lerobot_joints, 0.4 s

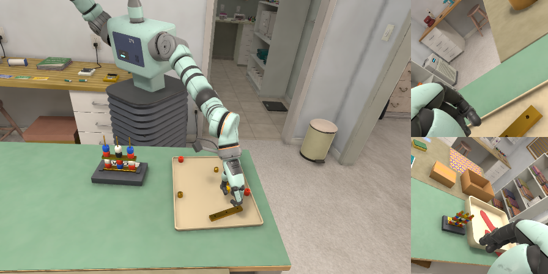R joints 151 47 -85 89 -108 112 -142, 406 5 474, 0 0 -100, 100 0 0, 81, tips 13 -10 103, 18 89 104, 3 90 105. L joints 28 60 29 54 48 -85 48, 439 763 52, 2 -1 -100, -48 -88 0, 13, tips 14 -21 90, 14 -56 91, 5 -36 62. Torso joints 238. Base. Camera 882 936 536, -73 -44 -53, -56 82 9
{"right_j1.pos": 150.6, "right_j2.pos": 47.1, "right_j3.pos": -85.1, "right_j4.pos": 88.8, "right_j5.pos": -107.9, "right_j6.pos": 111.5, "right_j7.pos": -142.5, "right_grip.pos": 100, "right_thumb_x.pos": 12.6, "right_thumb_y.pos": -10.3, "right_thumb_z.pos": 103.3, "right_index_x.pos": 17.8, "right_index_y.pos": 89.0, "right_index_z.pos": 104.3, "right_middle_x.pos": 3.4, "right_middle_y.pos": 89.6, "right_middle_z.pos": 105.3, "left_j1.pos": 27.9, "left_j2.pos": 59.8, "left_j3.pos": 28.6, "left_j4.pos": 54.2, "left_j5.pos": 47.6, "left_j6.pos": -85.0, "left_j7.pos": 48.0, "left_grip.pos": 16, "left_thumb_x.pos": 14.4, "left_thumb_y.pos": -20.7, "left_thumb_z.pos": 90.3, "left_index_x.pos": 14.4, "left_index_y.pos": -55.8, "left_index_z.pos": 91.3, "left_middle_x.pos": 5.0, "left_middle_y.pos": -36.3, "left_middle_z.pos": 61.9, "t1.pos": 237.5, "forward.pos": 0.0, "left.pos": 0.0, "turn_left.pos": 0.0}

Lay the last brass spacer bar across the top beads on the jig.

{"right_j1.pos": 150.6, "right_j2.pos": 47.1, "right_j3.pos": -85.1, "right_j4.pos": 88.8, "right_j5.pos": -107.8, "right_j6.pos": 111.6, "right_j7.pos": -142.5, "right_grip.pos": 100, "right_thumb_x.pos": 12.6, "right_thumb_y.pos": -10.3, "right_thumb_z.pos": 103.3, "right_index_x.pos": 17.8, "right_index_y.pos": 89.0, "right_index_z.pos": 104.3, "right_middle_x.pos": 3.4, "right_middle_y.pos": 89.6, "right_middle_z.pos": 105.3, "left_j1.pos": 29.5, "left_j2.pos": 60.4, "left_j3.pos": 27.0, "left_j4.pos": 49.6, "left_j5.pos": 46.3, "left_j6.pos": -81.1, "left_j7.pos": 44.5, "left_grip.pos": 17, "left_thumb_x.pos": 14.3, "left_thumb_y.pos": -21.2, "left_thumb_z.pos": 90.4, "left_index_x.pos": 14.3, "left_index_y.pos": -57.8, "left_index_z.pos": 91.5, "left_middle_x.pos": 5.0, "left_middle_y.pos": -36.3, "left_middle_z.pos": 62.9, "t1.pos": 237.5, "forward.pos": -0.1, "left.pos": 0.0, "turn_left.pos": 0.0}
